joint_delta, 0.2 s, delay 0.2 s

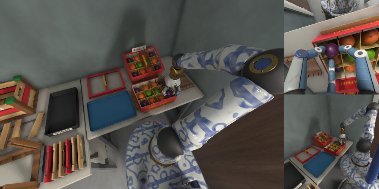R joints -91 -31 -105 127 -40 51 -41, 371 -158 73, 1 0 -100, 63 78 1, 43, tips 0 -28 147, 26 15 147, -26 15 146. Torso joints 480. Base. Head -16 56. Camera 9 131 672, 54 -15 -83, -27 -96 0

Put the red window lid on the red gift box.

R520509525491519518485504t500497500i501500500m499500500 B500500500
